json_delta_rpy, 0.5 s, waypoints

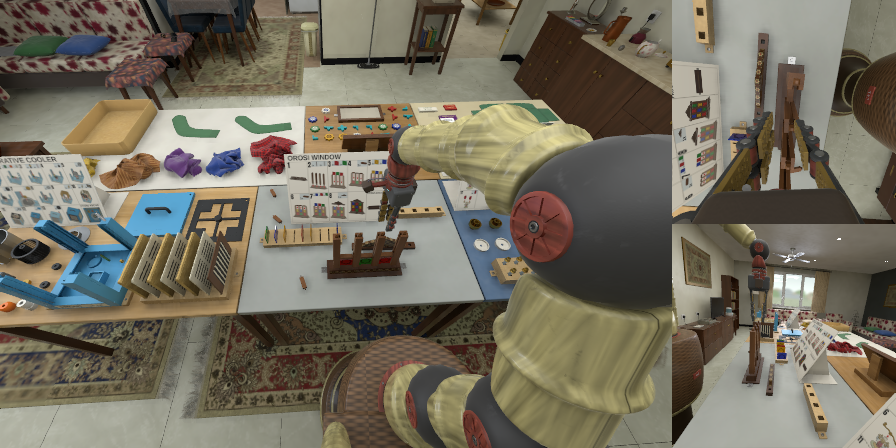R 458 40 292, 1 0 -100, -98 -19 -1, 28. Base. Camera -1 193 915, 58 1 -81, 1 -100 0

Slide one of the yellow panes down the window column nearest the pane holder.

{"arm": {"position": {"x": 56.5, "y": 118.4, "z": -52.1}, "rotation": {"roll": 0.1, "pitch": 0.6, "yaw": 36.3}}, "base": {"forward": -0.1, "left": 0.1, "turn_left": 0.0}}
